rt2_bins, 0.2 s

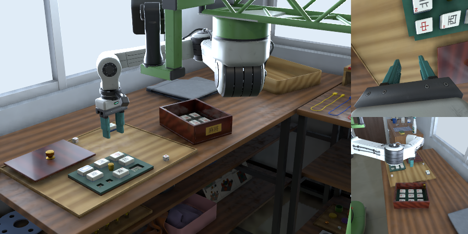R 791 33 74, 0 0 -100, 4 100 0, 48. Base. Camera -253 926 675, 60 -70 -38, -76 -65 -1

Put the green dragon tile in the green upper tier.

0 164 101 127 128 128 127 125 128 128 128
